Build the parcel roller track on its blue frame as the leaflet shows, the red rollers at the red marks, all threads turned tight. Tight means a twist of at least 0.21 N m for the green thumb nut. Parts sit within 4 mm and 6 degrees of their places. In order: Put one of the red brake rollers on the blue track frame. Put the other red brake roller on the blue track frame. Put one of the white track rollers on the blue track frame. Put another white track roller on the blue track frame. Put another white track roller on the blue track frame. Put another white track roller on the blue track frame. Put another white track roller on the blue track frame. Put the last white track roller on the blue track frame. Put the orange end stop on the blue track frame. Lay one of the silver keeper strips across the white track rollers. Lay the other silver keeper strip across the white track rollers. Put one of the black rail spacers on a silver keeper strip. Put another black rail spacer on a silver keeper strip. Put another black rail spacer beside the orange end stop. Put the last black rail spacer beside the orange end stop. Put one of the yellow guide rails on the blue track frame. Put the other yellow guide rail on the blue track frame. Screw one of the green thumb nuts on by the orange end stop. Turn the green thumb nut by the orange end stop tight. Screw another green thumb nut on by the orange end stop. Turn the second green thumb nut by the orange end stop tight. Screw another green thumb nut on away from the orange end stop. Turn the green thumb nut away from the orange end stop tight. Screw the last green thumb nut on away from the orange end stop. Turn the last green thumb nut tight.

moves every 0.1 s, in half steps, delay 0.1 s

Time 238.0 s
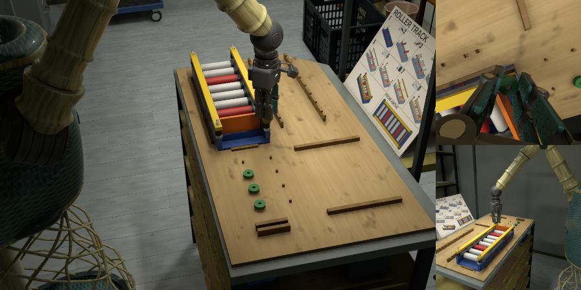C537 R524723580500600499447499415025e454576538

R499502503499540498500
R499502503499538498500
R499502503499536498500
R499502503499536498500e487502527
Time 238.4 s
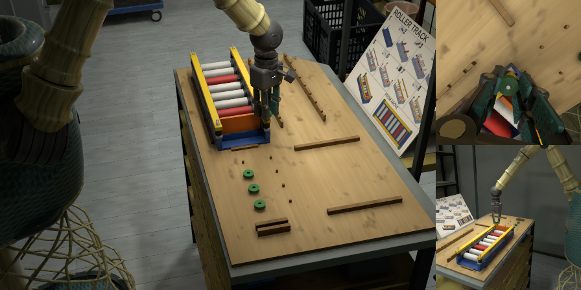C537 R524723580500600499426499433024e451576544

R499502503499534498500
R499502503500526500500
R499502503500518500500
R499502503500514500500
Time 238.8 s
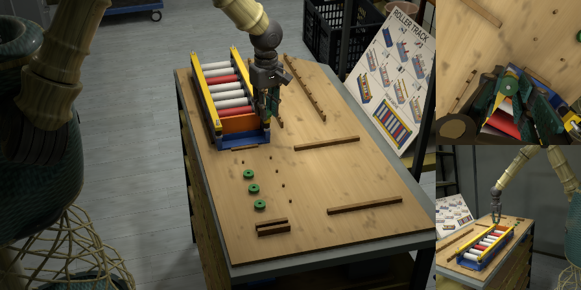C537 R524723580500600498411499454024e448576549

R500500500500498500500
hold
hold
hold
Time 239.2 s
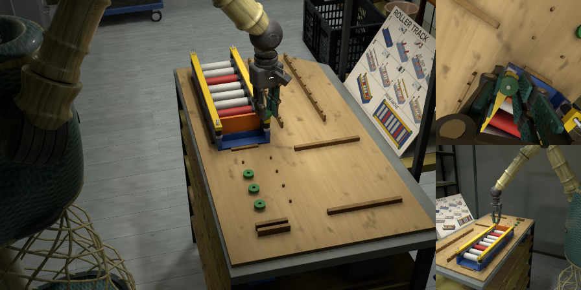C537 R524723580500600498411500455024e448576550

hold
R500500500500496500511
hold
hold
hold
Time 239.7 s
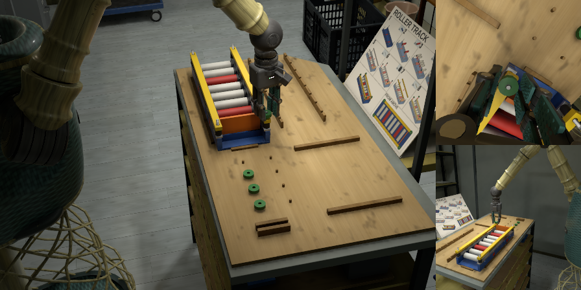C537 R524723580500600498411500454036e448576549

R498498501
R498490501
R500480500
R498472494500494500500
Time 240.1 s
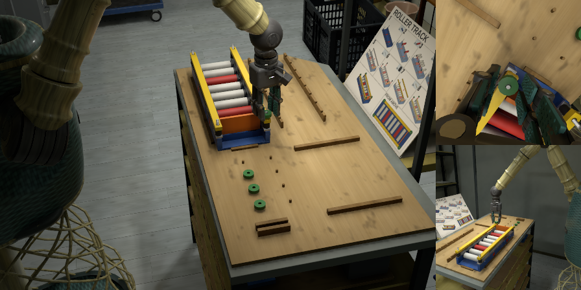C537 R524722580500600498411500454036e447576549

R494470485500486500504
R490480474500476500500
R486494465500468500500
R487504460501464502500
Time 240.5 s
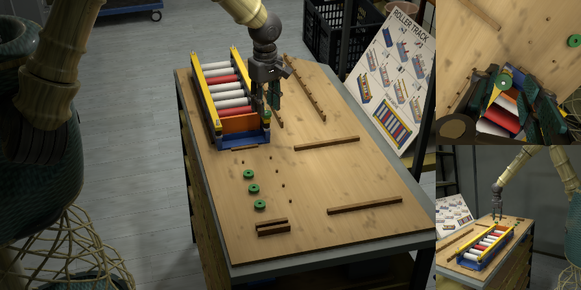C537 R522717576501600498418500442040e445572541

R487508460499464503500
R485514461498464501500
R485516461500464500500
R485516461500462500500
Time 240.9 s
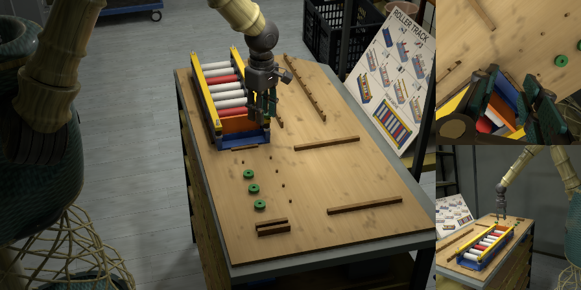C537 R519718568500600498434499425040e448571533

R487516460498462501500
R487518460498464501500e519502450
R486520463500464500500e520502447
R487522460500464500500
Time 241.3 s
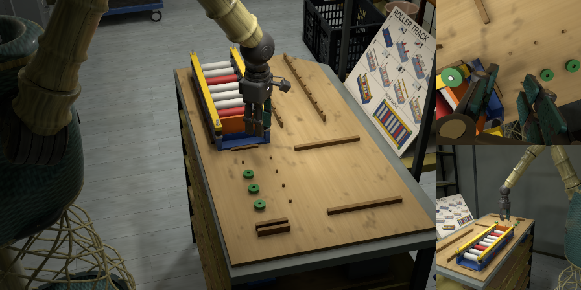C537 R516723559500600498461498408040e453570519

R486522458500464500500
R485524461500464500500
R485526461498464501500
R487526460498464501500
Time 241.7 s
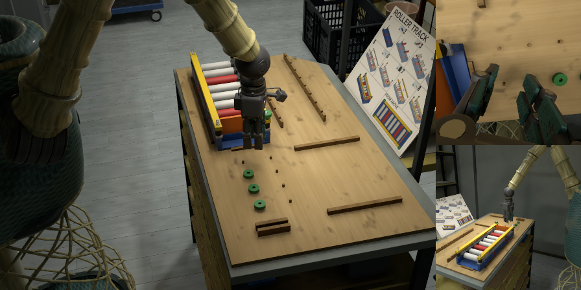C537 R513728550500600499488499401040e457572510

R487528462501464502500
R486530463501464502500
R486532465500468500500
R491528478500478500500
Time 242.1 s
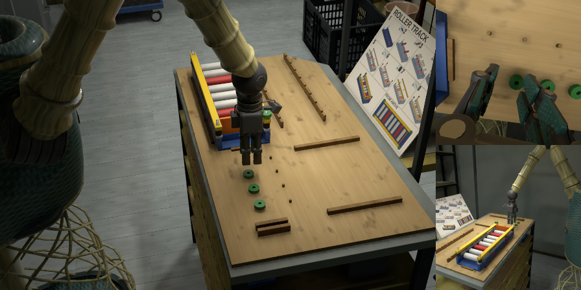C537 R510734542499600499512499401040e460574503

R496520489498488501500
R498512494
hold
hold
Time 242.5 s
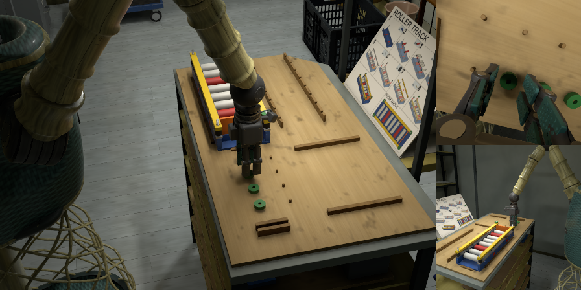C537 R509738539499600498523499403040e463576502

hold
R498510501500498500500
R498520501
R497526499e520516501
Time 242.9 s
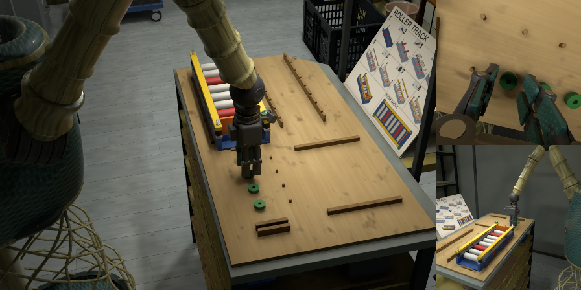C537 R509740539499600498524499403040e465577503

R500524500e520514501
R500514500e512508504
Re503502503
R498500501
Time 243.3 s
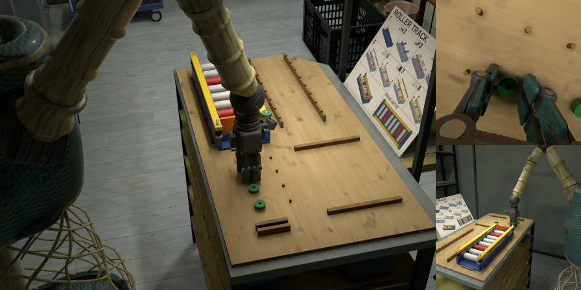C537 R509744539499600498524499403040e468579503

R498500501500498500460
hold
hold
hold
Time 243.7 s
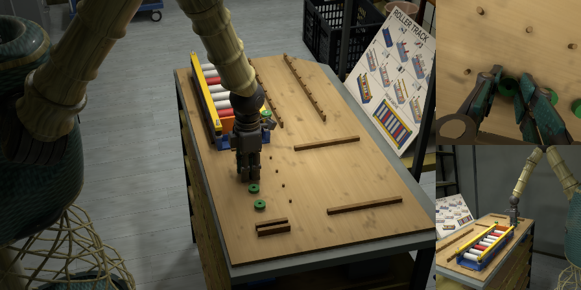C537 R509744539499600498525499403025e468579503

hold
hold
R500488500
R498476501
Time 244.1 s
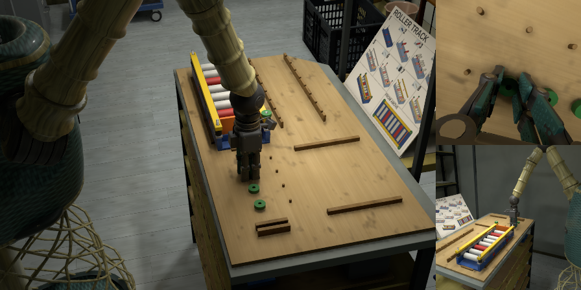C537 R509744539499600498525499403024e468579503

R495464504500494500500
R493460509500486500500
R491462516500476500500
R489466521501466502500
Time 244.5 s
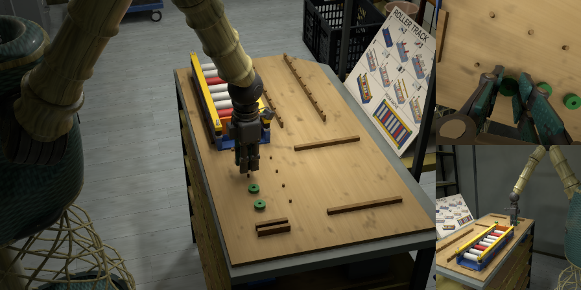C537 R508736540499600498532499405024e463576499

R486470525501462502500
R485474523500462500500
R485476523500462500500
R484478525500462500500
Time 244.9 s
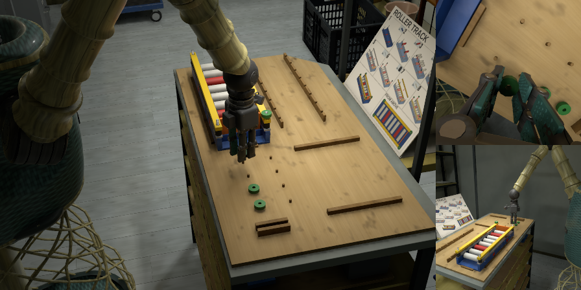C537 R505729546499600498560499420024e460574492

R486480525501462502500
R486480525501462502500
R486480525500462500500
R485480523500462500500
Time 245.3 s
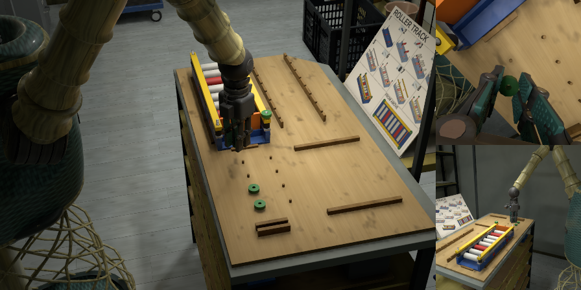C537 R502725551499600498580500440024e460575487

R484480525500462500500
R486482525503462501500e511512472
R485484523501462502500e513514472
R485484523500462500500e512514476
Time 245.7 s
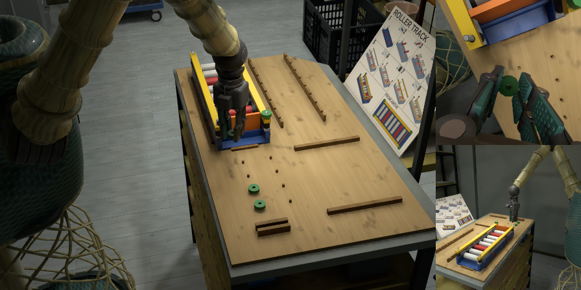C537 R499722556499600499593500462024e461576484

R484484525500462500500e510512481
R484484525501462502500e511510485
R486486525501462502500e512510487
R485486523500462500500e514512486
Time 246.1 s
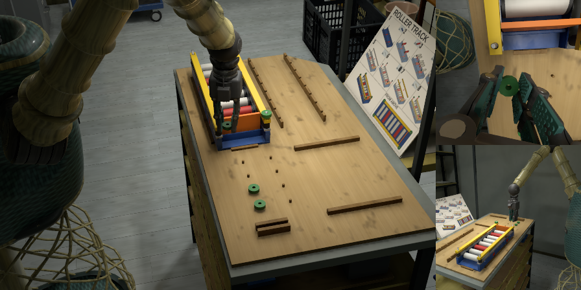C537 R496718561499600498600501490024e463578480

R485486523502462499500e512512487
R486486525502462499500e513512491
R484488525500462500500e517514494
R484490525501462502500e518514495
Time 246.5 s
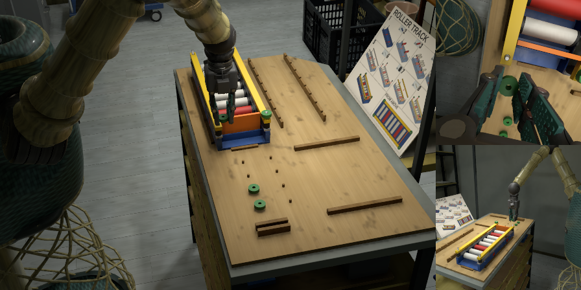C537 R492715566500600498597500523024e466581478

R486492525501462502500e518514495
R485494523500464500500e519516499
R486502520500468500500e519514504
R488510518500472500500
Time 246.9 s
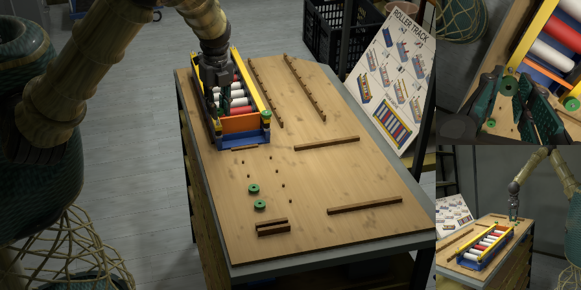C537 R490714571500600498589501545024e469584477

R494516511500484500500
R498518505
R500512500
R500504500502500499500
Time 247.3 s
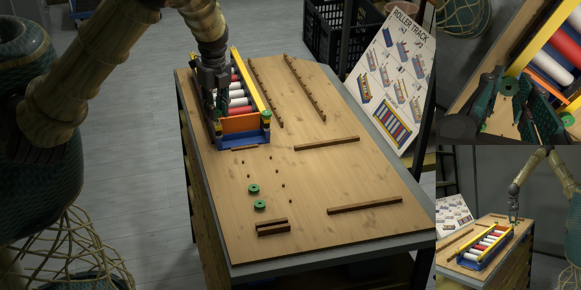C537 R489717573500600498584501554024e472585480

hold
hold
hold
R501502502
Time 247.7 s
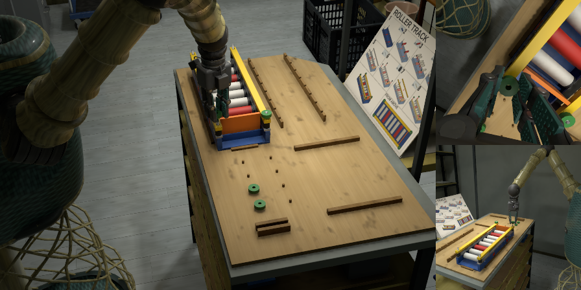C537 R489718573500600499584501554024e472585480

R501502502502500499500
R501504502
R500504500
R498508501
